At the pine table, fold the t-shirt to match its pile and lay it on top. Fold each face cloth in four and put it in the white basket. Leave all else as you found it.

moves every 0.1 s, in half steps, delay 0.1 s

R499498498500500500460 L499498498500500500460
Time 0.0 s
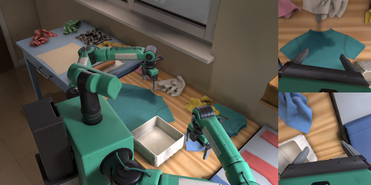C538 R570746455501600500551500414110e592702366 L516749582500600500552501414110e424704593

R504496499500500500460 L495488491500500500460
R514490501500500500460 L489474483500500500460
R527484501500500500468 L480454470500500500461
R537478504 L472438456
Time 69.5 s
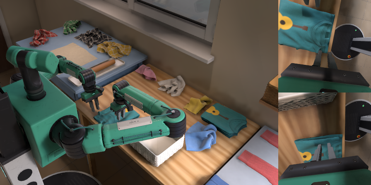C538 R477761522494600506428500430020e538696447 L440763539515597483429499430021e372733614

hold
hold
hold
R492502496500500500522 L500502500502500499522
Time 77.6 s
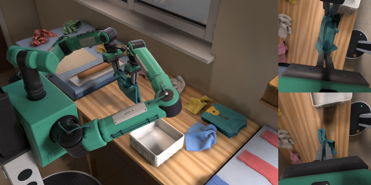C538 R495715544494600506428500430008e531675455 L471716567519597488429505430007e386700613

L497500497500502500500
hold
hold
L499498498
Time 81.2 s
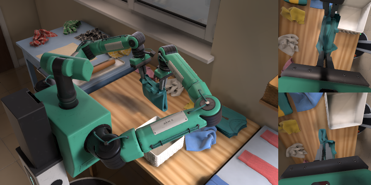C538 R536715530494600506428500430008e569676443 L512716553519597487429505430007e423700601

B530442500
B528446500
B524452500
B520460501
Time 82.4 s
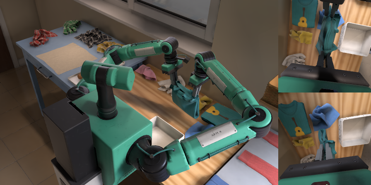C538 R574715517494600506429500430008e610675429 L549716540519597487429505430007e464700586

R499498498
hold
hold
hold
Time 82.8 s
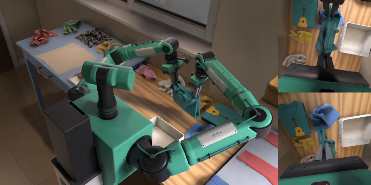C538 R574715517494600506428500430008e610676429 L550716540519597487429505430007e464700586

hold
hold
hold
hold
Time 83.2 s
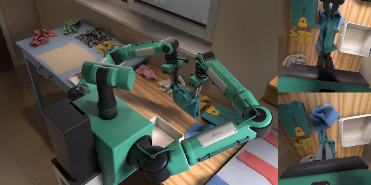C538 R574715517494600506428500430008e610675429 L550716540519597487429505430007e464700586

hold
hold
hold
hold
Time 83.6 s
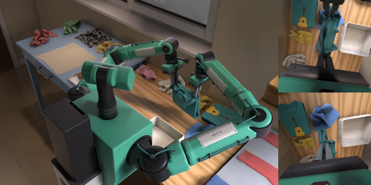C538 R574715517494600506429500430008e610675429 L550716540519597487429505430007e464700586

hold
hold
hold
R500498500
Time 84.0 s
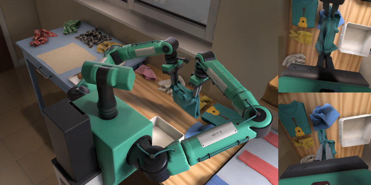C538 R574715517494600506429500430008e610675429 L550716540519597487429505430007e464700586

R507498502502494499500 L502498499499494498500
R515498509500488497500 L507498502499488498500
R527500517499480496500 L513500503496480498500
R533500525499474496500 L517500502496474498500
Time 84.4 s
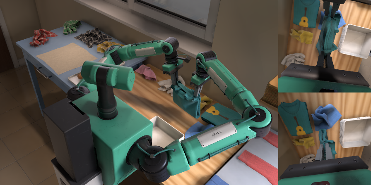C538 R576715519495600506433501426008e610676429 L551716541520597488433505426007e464700586

R537500527501472494500 L520500502495472497500
R536498525502472493500 L520500502495472497500
R534500526502470493500 L518500500495470497500
R534500529502470496500 L520500499496470495500
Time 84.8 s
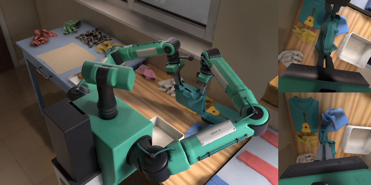C538 R584715524497600505449503414008e609677433 L555717541524596488449502414007e466701586

R534502529502472496500 L520500499496470495500
R534502529502472493500 L522500498496472495500
R532502530502472493500 L520502496495472497500
R530502530503472495500 L520502496496472495500
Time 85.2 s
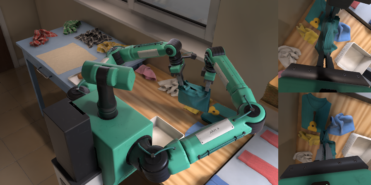C538 R592716531500600505468505405007e608679437 L560717541529595491468501405007e467701585

R531502529503472495500 L523502497496470495500
R530502530503470495500 L526502497496470495500
R530502530503470495500 L526502497496470495500
R528502529503472495500 L526504497498472494500
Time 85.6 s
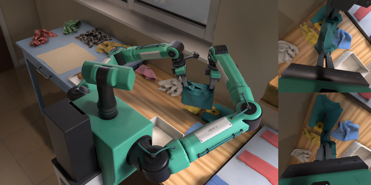C538 R598717537501600507489507401007e607681442 L565718541534594495489498401007e470701584

R527504530503472495500 L526504497498472494500
R525504531505472496500 L526504497498470494500e515496493
R525504531505472496500 L529504497498470494500
R524504530505472496500 L530502496498472494500
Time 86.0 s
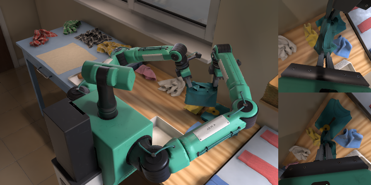C538 R604718544502599510510510401007e605682447 L571720541538593500510496401007e473701583

R524504530505472496500 L530504496498472494500
R522506531506472495500 L530506499499470493500
R521506529506472495500 L532506498501470494500
R520506528505472496500 L532504498501472494500
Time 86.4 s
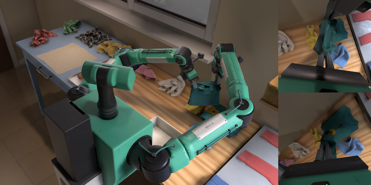C538 R610720551503599514530513405007e603684452 L578721541541591508530494405007e478700580

R520506528505472496500 L533504496499472493500
R520508528505472496500 L533506499499470493500
R518506529506472498500 L534508501499470493500
R517506527506472498500 L536508499501472494500
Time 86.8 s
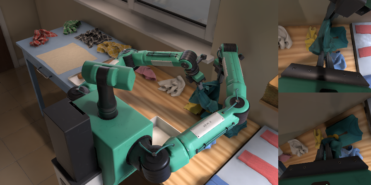C538 R614722557501599517549514414007e600686456 L585723540542589516549492413007e484700577

R516508526506472498500 L536508499501472494500
R516510526506474498500 L534506498501472494500
R514506520504478499500 L528504500501476494500
R506502513503484497500 L521502501502482496500
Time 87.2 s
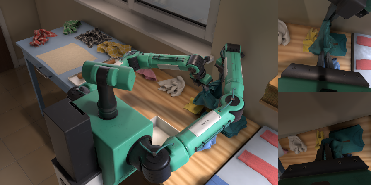C538 R618724563498598521564517425007e597688462 L593725541541588524565490425007e491700572

R502500506 L510500500
R500498500502498499500
hold
hold
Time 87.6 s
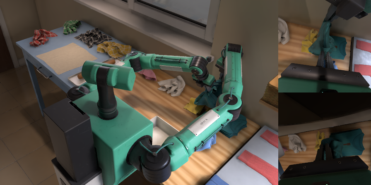C538 R619724564498598522568517429007e595689464 L595725541541587527569490429007e494700570

hold
hold
hold
R496496498
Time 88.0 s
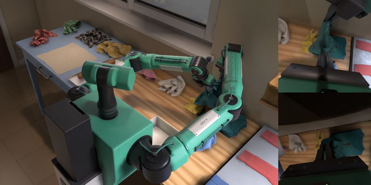C538 R619724564498598522568517429007e596689464 L595725541541587527569490428007e494700570

hold
hold
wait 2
R481490492 L481490495e492494506
R461480487 L460480489e479486515
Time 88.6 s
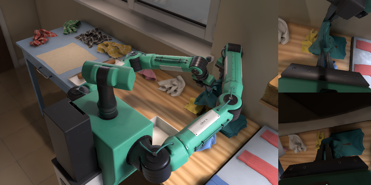C538 R619724564498598522568517429007e596688464 L595725541541587527569490428007e494700570

R438466484e509482482 L436468485
R421460482 L421462485
R412460487 L413460488
R412468489 L412468489
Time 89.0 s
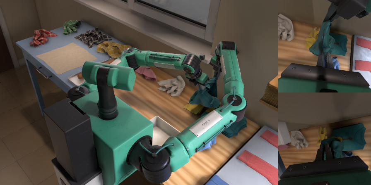C538 R608718561498598522568517429007e598685459 L584720538541587527569490428007e487696574

R410476493 L411478495
R411484498 L409486499
R404492503501498502500 L406492504e431488533
R401496508 L402496510500498503500e420472531
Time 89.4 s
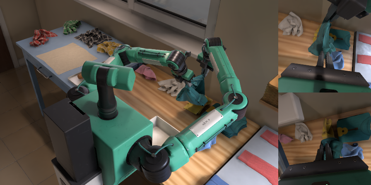C538 R589713560498598522568517429007e598681458 L565715537542587527569489428007e477695581

R395498510503500503500 L395498513e413484532
R389500515503500503500 L389500515499500506500e407498532
R388500521503500503500 L387502522
R388500524503498503500 L389500525
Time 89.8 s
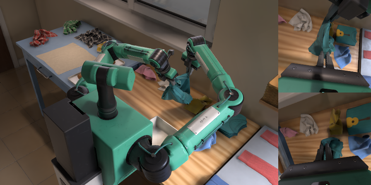C538 R568713563497597524568519429007e594680463 L544715540540587527569490428007e459692587

R389500525503498503500 L389500528500498503500
R395500529503500503500 L393500530
R403498533503500503500 L401502534501500504500
R410500535503500503500 L411502536
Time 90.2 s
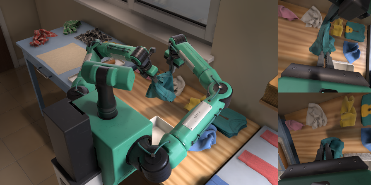C538 R545714569495597525568521430007e585679473 L521715546539588527570491429007e436694591

R424502536503500503500 L422502537498500504500
R432504540504498502500 L432504540
R440510544505498503500 L440512544
R443522544505500503500 L444522545500500503500
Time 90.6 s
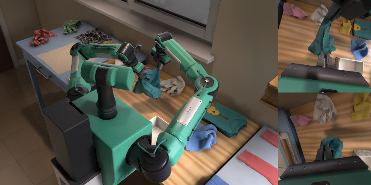C538 R528714578494596526568523430007e573679482 L504716555538589527569492428007e413698590

R445536547505500503500 L445534547498500504500e398522469
R447544546505500503500 L447544546e400520463
R453550538504500505500 L455550539498498501500e413520463
R464552529505500503500 L464554532498498501500e428516466
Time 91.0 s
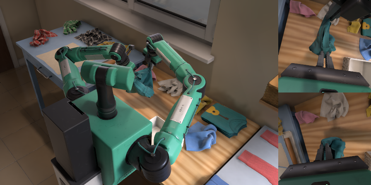C538 R516722588491595529567527431007e562683490 L492723565536590526569493428007e392703584

R480554516 L478552518
R493550503 L493548503498500501500
R504550492 L504550492
R511550486499500498500 L513550487
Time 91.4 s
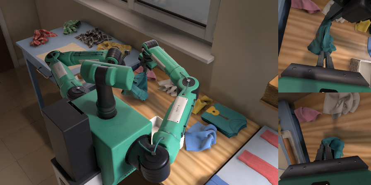C538 R511733593490595530566529431007e558690493 L487734570535590525569493428007e381706579

R516548482 L516548482
R518546478496500498500 L518546478
R521542475496498498500 L521542475500500503500
R524540473495498497500 L524540473
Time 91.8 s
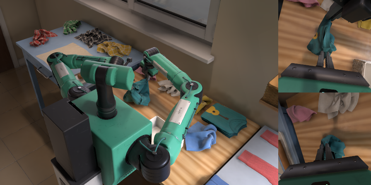C538 R514744590491595529567528431007e562695492 L490745567535591524569493428007e383709580

R527538470493498498500 L527538470498500504500
R528536467493500498500 L526536469498500504500
R528534467494500499500 L529534469498500504500
R528534467496498498500 L529534469498500504500
